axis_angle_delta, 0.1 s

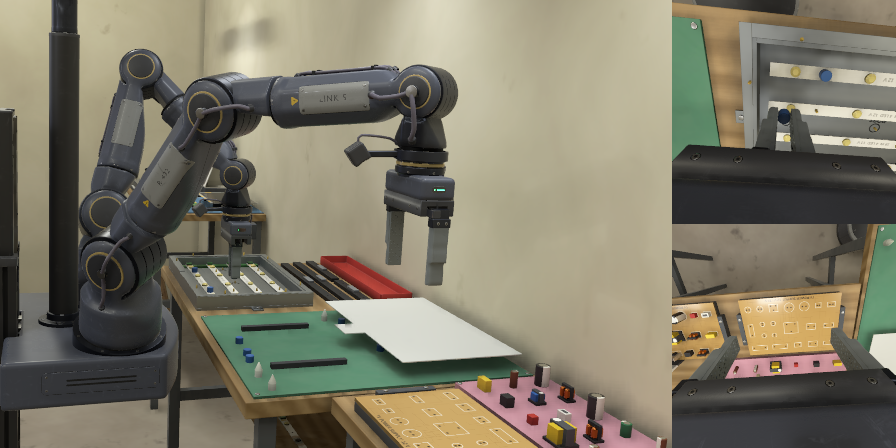R 387 -618 258, 0 0 -100, 0 100 0, 110. L 344 190 68, 0 0 -100, 1 100 0, 14. Base. Camera -70 -1522 465, 35 92 -15, 94 -35 6

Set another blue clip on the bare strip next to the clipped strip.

right position: 0.0 0.0 0.0; rotation: -0.84 -0.54 0.00 0.1
left position: 1.0 3.9 -0.1; rotation: 0.92 -0.39 -0.05 0.3; gripper: 0.0
base: 0.0 0.0 0.0
